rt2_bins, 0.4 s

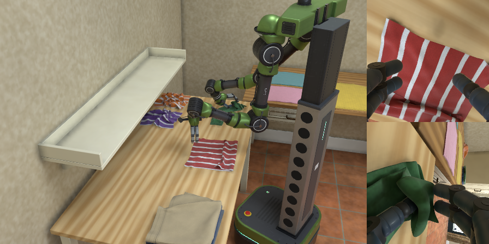R 499 -188 47, -49 -79 -37, -20 -31 93, 13, tips 0 -16 145, 12 14 146, -12 14 147. L 365 428 131, 0 1 -100, 70 -71 -1, 60, tips 0 39 145, 12 -38 147, -12 -38 147. Base. Camera -659 1669 1182, 57 -64 -51, -76 -65 -2

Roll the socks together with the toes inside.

0 129 129 130 128 128 128 197 128 126 128 128 129 128 128 129 129 128 128 128 128 128 128 133 128 128 128 128 128 128 128 128 128 128 128 128
